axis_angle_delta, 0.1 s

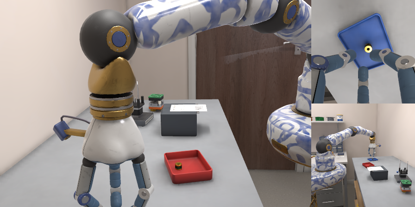R 674 229 62, 4 2 -100, -91 -41 -5, 26, tips 0 -21 147, 18 10 147, -18 10 147. Base. Camera 699 593 322, -24 -94 -26, -97 26 -4

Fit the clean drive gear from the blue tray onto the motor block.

position: 0.3 -0.5 -2.5; rotation: -0.24 0.97 0.00 0.7; gripper: 2.6; thumb: 0.0 0.0 0.0; index: 0.0 0.0 0.0; middle: 0.0 0.0 0.0
